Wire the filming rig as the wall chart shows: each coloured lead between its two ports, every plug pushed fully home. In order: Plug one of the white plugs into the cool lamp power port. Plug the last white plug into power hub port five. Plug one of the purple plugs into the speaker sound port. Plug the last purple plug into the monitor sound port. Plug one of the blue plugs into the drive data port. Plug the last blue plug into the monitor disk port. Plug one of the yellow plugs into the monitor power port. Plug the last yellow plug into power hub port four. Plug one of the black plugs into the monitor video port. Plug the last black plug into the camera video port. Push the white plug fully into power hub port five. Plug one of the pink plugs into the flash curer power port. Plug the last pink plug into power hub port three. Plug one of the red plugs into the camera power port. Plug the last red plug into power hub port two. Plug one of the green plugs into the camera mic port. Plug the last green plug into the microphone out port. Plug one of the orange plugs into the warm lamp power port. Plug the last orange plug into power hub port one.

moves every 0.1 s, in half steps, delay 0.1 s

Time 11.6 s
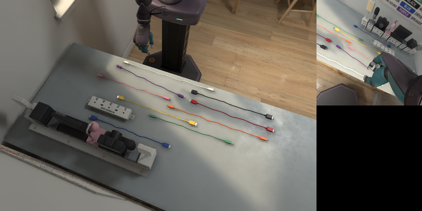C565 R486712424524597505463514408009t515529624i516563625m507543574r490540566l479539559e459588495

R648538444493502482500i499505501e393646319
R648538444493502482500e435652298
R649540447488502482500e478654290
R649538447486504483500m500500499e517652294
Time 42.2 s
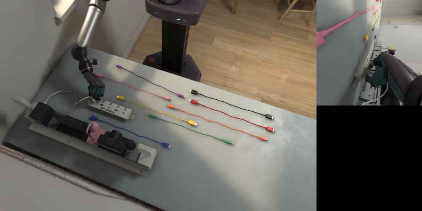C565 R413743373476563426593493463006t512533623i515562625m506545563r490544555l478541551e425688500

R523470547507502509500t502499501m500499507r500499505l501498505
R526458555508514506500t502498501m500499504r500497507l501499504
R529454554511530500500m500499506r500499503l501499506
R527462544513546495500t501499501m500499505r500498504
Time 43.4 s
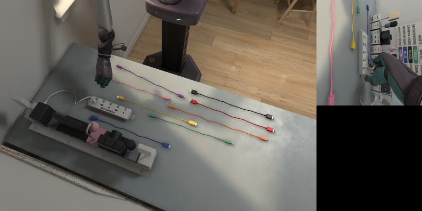C565 R422732390447582479534498406008t515531625i516564625m506544574r490540566l479539559e430619481

R509478524504604471500e603418383
R511480524499604471500e592438407
R511480524495604472500
R510482526490604472500
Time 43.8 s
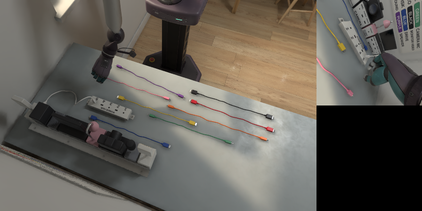C565 R423728395458590509475498403008t515531625i516564625m506544574r490540566l479539559e447603461

R512482527485602474500e550474465
R512484527480602476500
R513486530476602479500
R513490530474602480500
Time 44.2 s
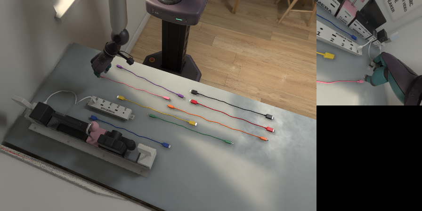C565 R425725401481597518424498435008t515531625i516564625m506544574r490540566l479539559e457598454

R515496531472602484500
R516502533472602490500
R515508535470602494500
R517512536470602500500
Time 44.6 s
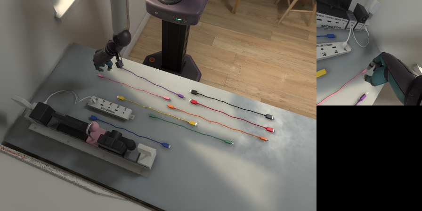C565 R427724406498600507401498490008t515531625i516564625m506544574r490540566l479539559e459597453

R517514536470602504500
R520514535472602510500
R518512534474602515500
R521512533477602518500
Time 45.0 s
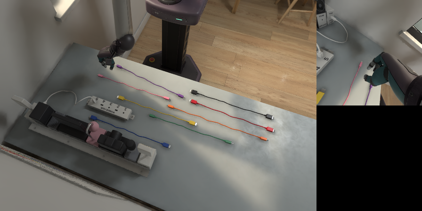C565 R430726411494599491413499548008t515531625i516564625m506544574r490540566l479539559e459599450

R521514533480602522500e494532465
R521514531483602525500
R521514531486602527500
R520512528490602528500
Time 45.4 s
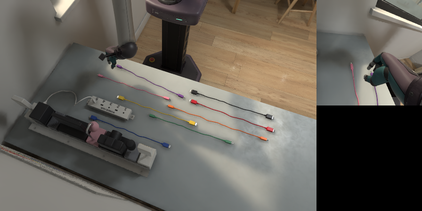C565 R433729416474596489456499590008t515531625i516564625m506544574r490540566l479539559e459604444

R519512528494602530500
R518514525500602530500
R516520524503594528500
R514532517504576521500
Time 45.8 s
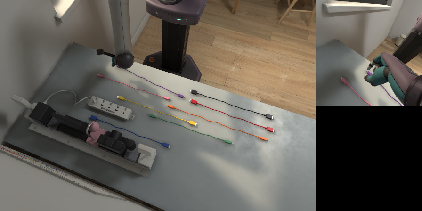C565 R435731421456590507514499599008t515531625i516564625m506544574r490540566l479539559e458611437

R509542515504554517500
R505544509500530509500
R502536505
R501522503
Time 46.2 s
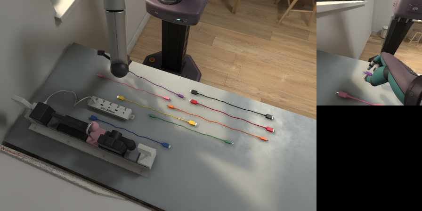C565 R437737424453585523544500590008t515531625i516564625m506544574r490540566l479539559e455620432

R501508503500500500500
hold
hold
R502508505t500497500i499502500
R507516509
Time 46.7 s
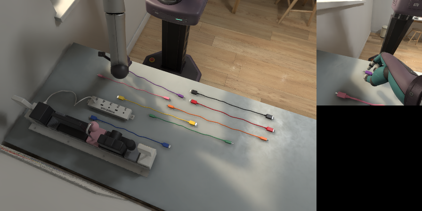C565 R437739424453585523544500590008t515531625i516564625m506544574r490540566l479539559e454622431

R511530516501502503500
R514538519i500501500
R513540516
R510536513
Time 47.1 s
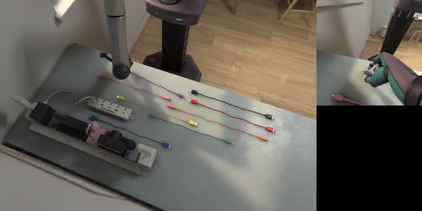C565 R438743426452584524545500589011t515528625i515565625m506544574r490540566l479539559e454625430

R506526507
R502518505
hold
hold
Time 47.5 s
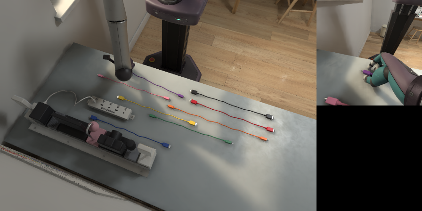C565 R439749427452584524545500589011t515528624i515565625m506544574r490540566l479539559e454629428

hold
Rt500505500i501495500
hold
Ri500495500
Rt499505500i500495500
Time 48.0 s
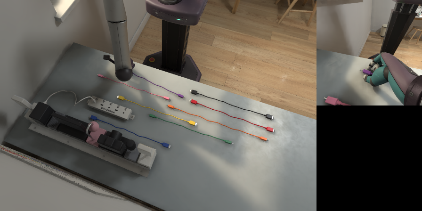C565 R439749427452584524545500589007t516531625i516562626m506544574r490540566l479539559e454629428

Rt499505500i500495500
Rt499506500i501495500
Rt499503499i500498499
Rt500513496i502489496m500500499r500500499l500500499
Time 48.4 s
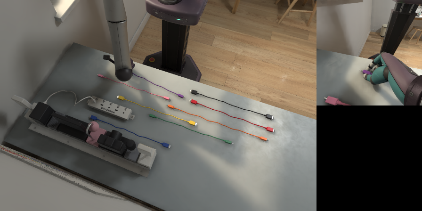C565 R439749427452584524545500589003t516533625i516558626m506544574r490540566l479539559e454629428

Rt501523491i504479491m500500497r500500497l500500497
Rt502529487i505473487l501500497
Rm500500497r500500497
Rt501525490i504476489m500500497r500500497l501501498
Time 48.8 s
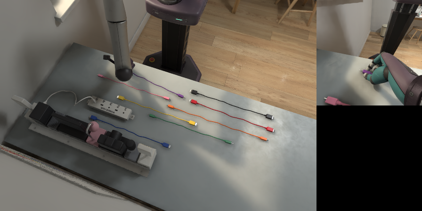C565 R439749427452584524545500589000t517536624i517557625m506544572r491540563l479539557e454629428

Rt500516494i502483493m500500497l501501498
Rt500512496i502487495m500500497r500500497l500500498
Rt501516495i503484494m500500497r499500497l500500498
Rt501519493i504481492m500500497l500500498
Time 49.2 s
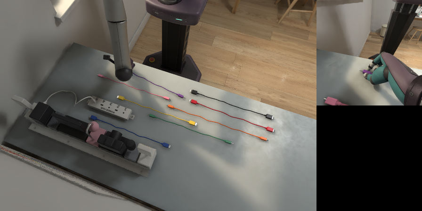C565 R439749427452584524545500589000t516536624i516557625m507544568r491540560l479540554e453629428

Rt501523491i504477490m500500497r500501498l500501498
R499488502t502525489i503474488m500500497
R497474501500498500500t502522491i500477489r500501499l500501499
R489452495500492500500t503520492i502479491m500501498r499501499l500501499
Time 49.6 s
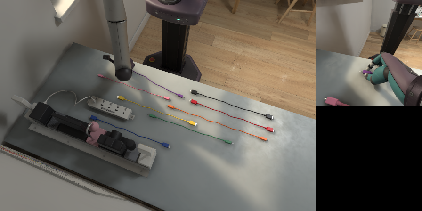C565 R439748427452584524545500589000t515536624i516557626m507544564r490541557l479541552e453629428

R476434485500482500500t503513496i502487495
R450426470500466500500r500501499
R423426456500448500500i500486495r500502499
R403430443500436500500t503513496
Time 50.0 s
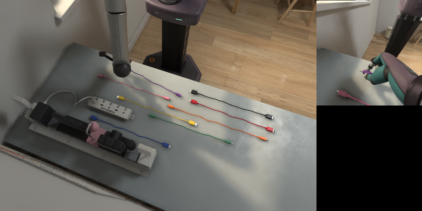C565 R434738424450585517533500594001t515535625i516557626m507545562r490542556l478542551e455621431

R394430439502428501500t503516494i503484494
R390430437499426502500t503519493i503481492
R390430437499426502500t503522491i503478490
R388432436499426502500t504524490i504476488
